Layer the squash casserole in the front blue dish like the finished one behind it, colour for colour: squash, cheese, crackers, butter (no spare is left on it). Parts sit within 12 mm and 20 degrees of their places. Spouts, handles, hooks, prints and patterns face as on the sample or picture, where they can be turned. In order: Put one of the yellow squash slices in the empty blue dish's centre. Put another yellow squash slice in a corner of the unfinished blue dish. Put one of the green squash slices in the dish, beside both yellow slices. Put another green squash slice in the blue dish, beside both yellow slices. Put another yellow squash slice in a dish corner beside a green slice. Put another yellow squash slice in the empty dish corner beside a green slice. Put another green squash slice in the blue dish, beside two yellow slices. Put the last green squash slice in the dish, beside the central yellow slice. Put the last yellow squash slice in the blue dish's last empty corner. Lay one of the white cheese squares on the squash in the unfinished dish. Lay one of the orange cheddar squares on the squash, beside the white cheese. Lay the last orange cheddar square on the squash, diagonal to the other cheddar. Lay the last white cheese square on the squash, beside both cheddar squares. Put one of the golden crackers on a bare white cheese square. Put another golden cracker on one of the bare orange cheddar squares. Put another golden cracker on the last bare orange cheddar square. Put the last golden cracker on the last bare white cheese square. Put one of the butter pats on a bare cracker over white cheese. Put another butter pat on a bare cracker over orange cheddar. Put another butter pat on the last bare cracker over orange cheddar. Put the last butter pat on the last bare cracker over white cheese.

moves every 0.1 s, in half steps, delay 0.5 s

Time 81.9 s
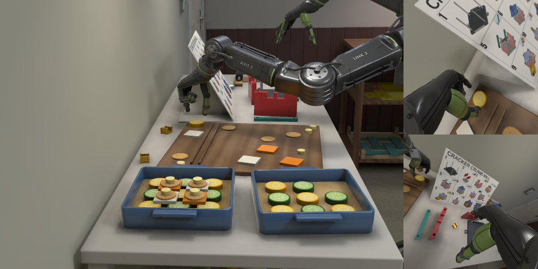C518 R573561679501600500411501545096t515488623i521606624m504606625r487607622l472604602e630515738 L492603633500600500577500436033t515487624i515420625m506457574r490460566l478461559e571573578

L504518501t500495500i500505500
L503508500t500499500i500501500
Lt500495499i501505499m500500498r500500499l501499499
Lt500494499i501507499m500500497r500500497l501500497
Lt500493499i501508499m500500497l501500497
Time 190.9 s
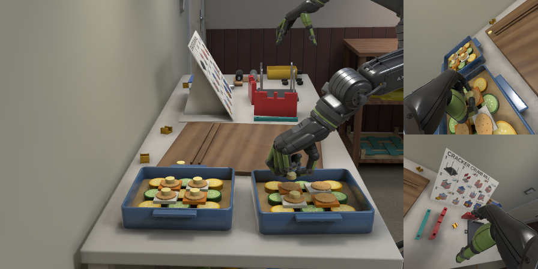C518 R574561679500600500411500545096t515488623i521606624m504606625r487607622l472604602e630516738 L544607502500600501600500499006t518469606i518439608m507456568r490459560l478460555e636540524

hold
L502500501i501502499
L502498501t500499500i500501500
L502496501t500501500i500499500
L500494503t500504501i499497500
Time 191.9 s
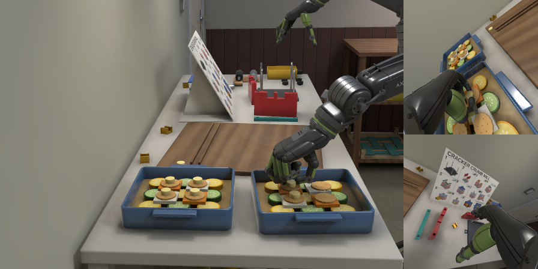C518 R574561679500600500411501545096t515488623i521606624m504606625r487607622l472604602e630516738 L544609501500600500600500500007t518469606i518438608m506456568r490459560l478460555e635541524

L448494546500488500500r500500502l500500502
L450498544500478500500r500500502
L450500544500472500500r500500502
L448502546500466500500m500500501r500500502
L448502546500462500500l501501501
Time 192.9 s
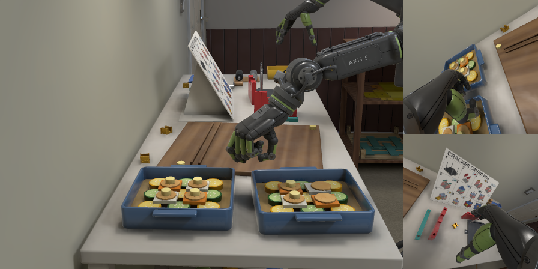C518 R574561679500600500411500545096t515488623i521606624m504606625r487607622l472604602e630516738 L523602517500600500598500521013t518473607i518433608m506457574r490459564l478460558e620536527

L448500543500462500500
L450502544498464499500
L448502546497464500500e426538561
L450504544499464502500
L450504544499466502500
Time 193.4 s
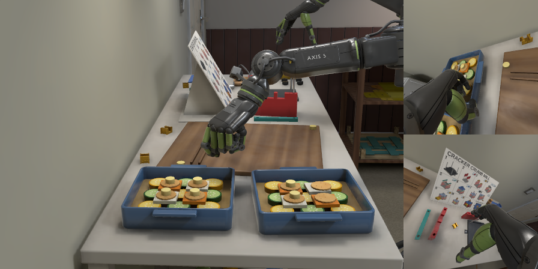C518 R574561679500600500411500545096t515488623i521606624m504606625r487607622l472604602e630516738 L507602530500600500582500558013t518473607i518433608m506457574r490459566l478461560e601547534

L452514541500472500500
L459518536500478500500
L473520524499486502500
L487518513
L498512503
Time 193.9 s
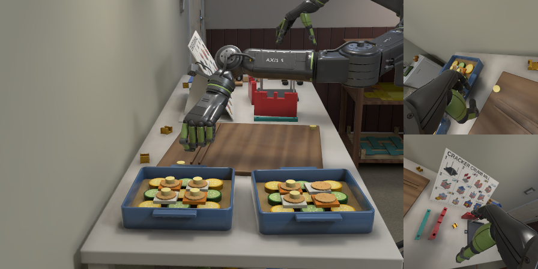C518 R573561679500600500411500545096t515488623i521606624m504606625r487607622l472604602e630515738 L494603541500600500559500580013t518473607i518433608m506457574r490459566l478461560e585556547

hold
hold
hold
hold
hold
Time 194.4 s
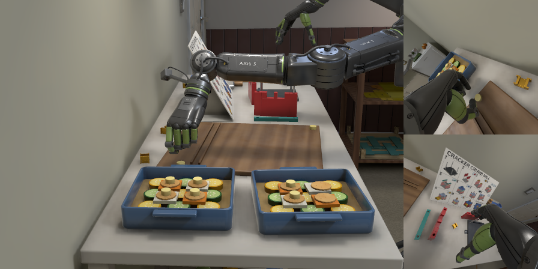C518 R573561679501600500411501545096t515488623i521606624m504606625r487607622l472604602e630515738 L484607549499600500544500590013t518473607i518433608m506457574r490459566l478461560e573560565

L504498501
hold
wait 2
L504512501
L507524501
L507532501
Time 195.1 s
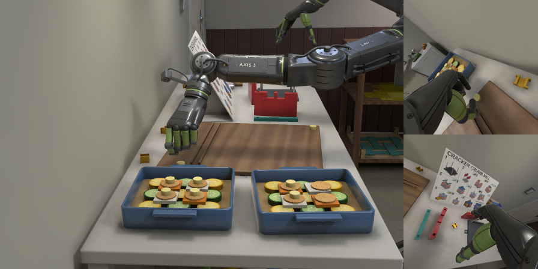C518 R573561679501600500411501545096t515488623i521606624m504606625r487607622l472604602e630515738 L484608549499600500545500590013t518473607i518433608m506457574r490459566l478461560e573560565

L504536501t500495500i500505500
L502530501
L502518501i500505500
L503506500t500498500i500503500
Lt500501499i500502499m500500499
Lt500500499i501503498m500500497r500500497l501499498
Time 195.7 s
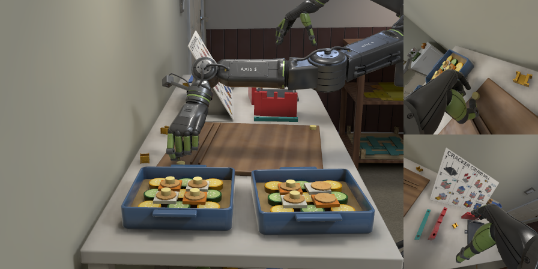C518 R573561679501600500411501545096t515488623i521606624m504606625r487607622l472604602e630515738 L485612549499600500545500590013t518473607i518433608m506457574r490459566l478461560e574562564

L502502501
Lt500497499i500503499m500500497r500500497l501500497
Lm500500497r500500497l500500498
L502498501m500500497r500500497l500500498
L503488500m500500497r500500497l500500498
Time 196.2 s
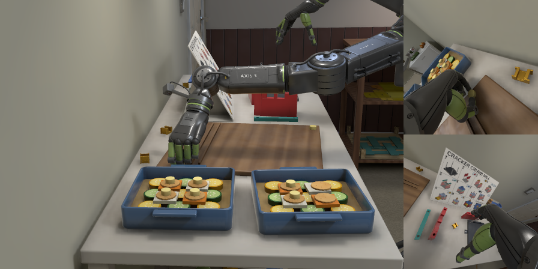C518 R574561679500600500411501545096t515488623i521606624m504606625r487607622l472604602e630515738 L485616549499600500545500590007t518469607i518438608m507457574r490459566l478461560e574564565

L506472499m500500497r500499498l500499498
L512450494500502500500
L521438483500508500500
L543448465500516500500
L563466450500524500500
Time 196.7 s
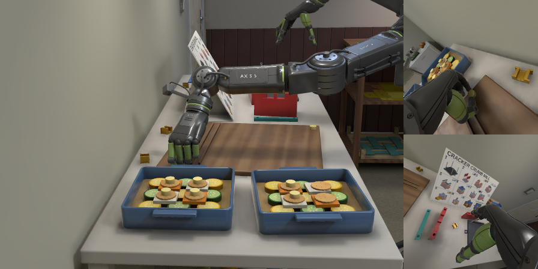C518 R573561679501600500411501545096t515488623i521606624m504606625r487607622l472604602e630515738 L485616549499600500545500590006t518468606i518439608m507456569r490459561l479461556e574563565

L572484442501532498500
L573496440501536498500
L573500440500536500500
L574500442500536500500
L574500442501538498500e584436455
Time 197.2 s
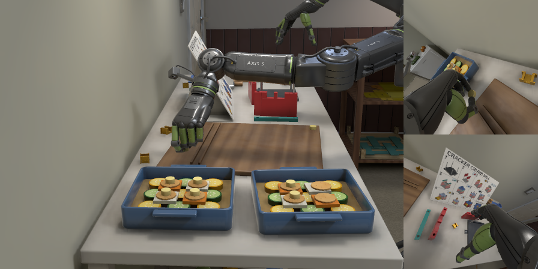C518 R573561679501600500411501545096t515488623i521606624m504606625r487607622l472604602e630515738 L490605545499600500550501587005t518468606i518439608m507456566r490459559l479460554e579559555

L573498440503538500500e583444466
L571500439502536501500e577446477
L571500439500536500500e571454485
L572498442500536500500e567474487
L570498441500536500500
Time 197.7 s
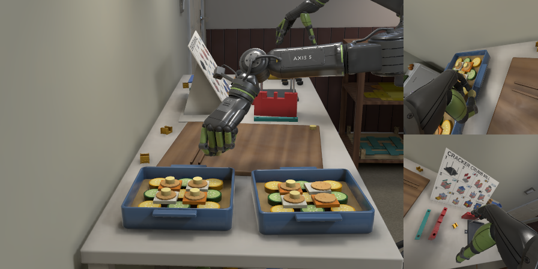C518 R574561679501600500411501545096t515488623i521606624m504606625r487607622l472604602e630515738 L509603528500600499575501566005t518468606i518439608m507456566r490459559l479460554e603545533

L571500439500538500500
L571500439500538500500
L570500441500534500500
L570500443499528502500
L569504445499520502500
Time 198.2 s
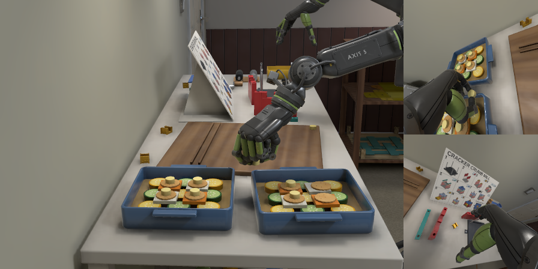C518 R574561679501600500411501545096t515488623i521606624m504606625r487607622l472604602e630515738 L529602512500600500593500536005t518468606i518439608m507456566r490459559l479460554e624533527

L564510449498512499500
L545520462
L529528477
L513528490
L504522498
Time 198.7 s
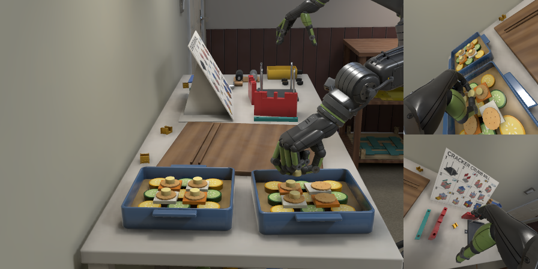C518 R574561679500600500411501545096t515488623i521606624m504606625r487607622l472604602e630515738 L550603494499600500600501503005t518468606i518439608m507456566r490459559l479460554e642541524

L500512503
hold
hold
L500500500
Li500504499m500499500l500500499
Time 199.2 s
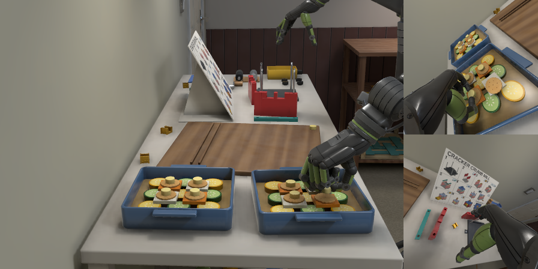C518 R574561679500600500411501545096t515488623i521606624m504606625r487607622l472604602e630515738 L559608486500600500600500500005t518468606i518439608m507456566r490459559l479460554e644545524

Li500503499
L500498503t500499500i500501500m500501500l501500500
Lt500501500i500499500m500501500l500500501
L502498501t500504500i500497499
L502494501t500505500i500496499
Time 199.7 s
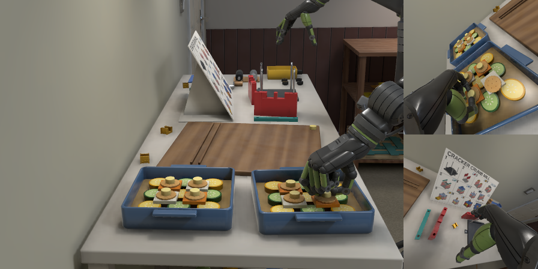C518 R574561679500600500411500545096t515488623i521606624m504606625r487607622l472604602e630515738 L559610486500600500600500500005t518468606i518439608m507456566r490459559l479460554e644546524

L502486507
L503478515t500501500i500497500m500500503r500500502l500500502
L507474536m500500505r500500503
L511476560500502500500m500500506r499500503
L513484574500504500500l500500502
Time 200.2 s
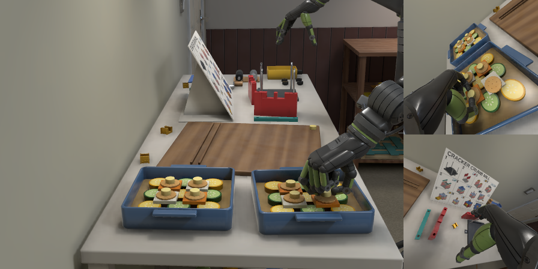C518 R574561679500600500411500545096t515488623i521606624m504606625r487607622l472604602e630515738 L559609486500600500600500500010t518472606i518436607m507457566r490458559l478460554e644545524

L510492577502508501500m500500503r500500502
L510498577502514501500r500500502
L513502577500518500500l501500501
L513502577500524500500r500501501
L512500578501530498500r500501501
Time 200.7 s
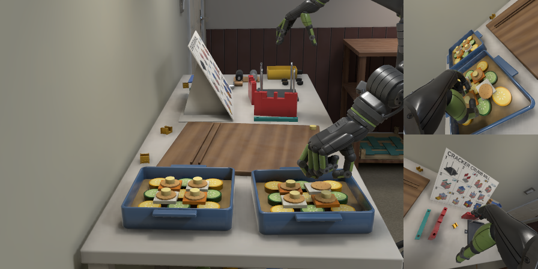C518 R574561679500600500411501545096t515488623i521606624m504606625r487607622l472604602e630515738 L560603495500600499600500499013t518473606i518433608m507457572r490459562l478460556e649540524

L510500577501532498500l500501501
L510500577502534501500r500500501
L513502577502536501500r500500501
L513502577500536500500
L512500576501536498500
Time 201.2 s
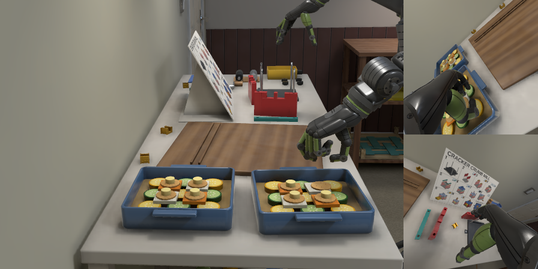C518 R574561679500600500411501545096t515488623i521606624m504606625r487607622l472604602e630515738 L563602516500600499598500482013t518473606i518433608m507457574r490459565l479460558e657536526

L510500577501536498500
L510502577500536500500
L513502577500536500500
L513500577500536500500
L513500577500536500500
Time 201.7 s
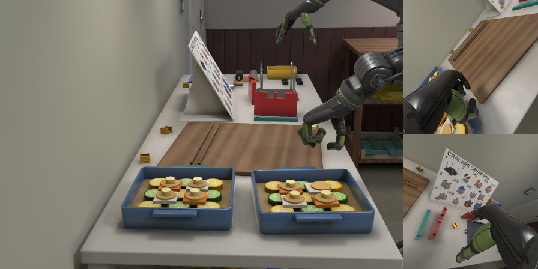C518 R574561679500600500411500545096t515488623i521606624m504606625r487607622l472604602e630515738 L566602537499600500587500451013t518473606i518433608m507457574r490460566l478461559e659538526

L510502577502536501500
L510502577501536498500
L513502577501536498500
L513500577500536500500
L513500577500536500500
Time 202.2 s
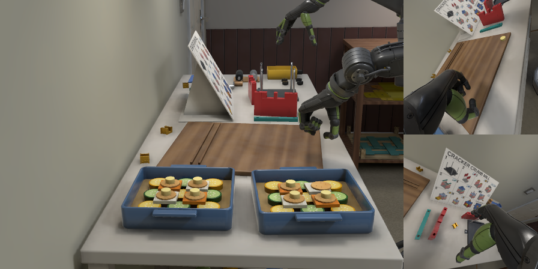C518 R574561679500600500411500545096t515488623i521606624m504606625r487607622l472604602e630515738 L570602560500600499562500422013t518473606i518433608m507457574r490460566l478461559e654540525

L512502576500536500500
L512502576502536501500
L513502577500536500500
L513502577500534500500
L512502576501532498500
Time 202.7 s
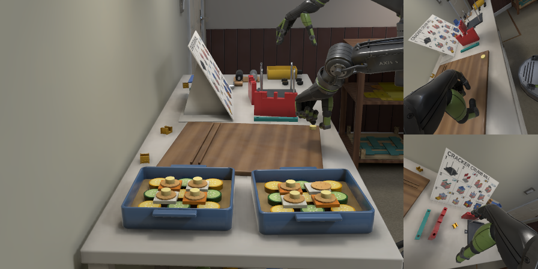C518 R574561679500600500411500545096t515488623i521606624m504606625r487607622l472604602e630515738 L572602579500600500535500406013t518473606i518433608m507457574r490460566l478461559e645541524

L513504577501530498500
L513508577500524500500
L512514568502518501500
L511518557502512501500
L507522539500508500500
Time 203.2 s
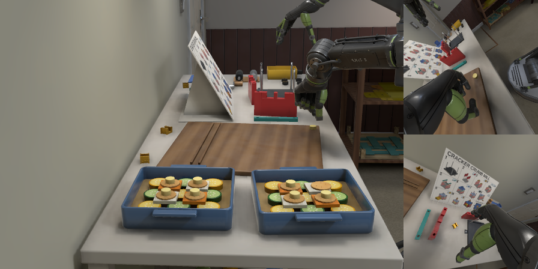C518 R574561679500600500411500545096t515488623i521606624m504606625r487607622l472604602e630515738 L575603600500600500502500400013t518473606i518433608m507457574r490460566l478461559e628543525

L504520521
L502512507
hold
hold
hold
